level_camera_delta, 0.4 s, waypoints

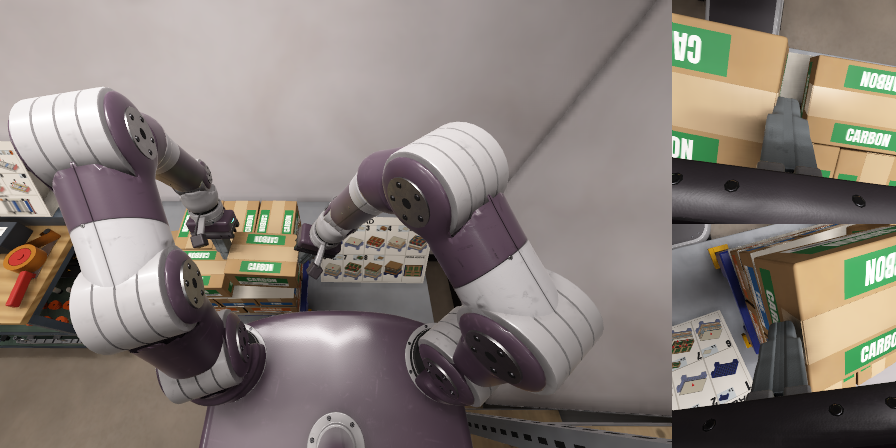R -83 632 296, -44 90 3, -90 -44 3, 0. L -275 625 304, 5 96 -26, -100 6 2, 0. Base. Head 0 58. Camera 1090, 0 85 53, 100 0 0

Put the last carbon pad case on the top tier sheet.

R487563503500500503500 L496567499500499499500 B500500500 E499500
